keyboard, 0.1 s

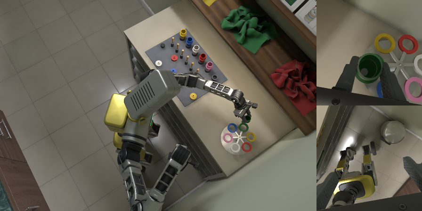R 98 1193 137, 0 100 0, -24 0 -97, 110. L 565 1497 433, 50 76 -40, -63 1 -78, 36. Base. Camera 1666, 1 95 32, 100 -1 0

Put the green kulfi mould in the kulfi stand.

L> d1 f5 s9 x10
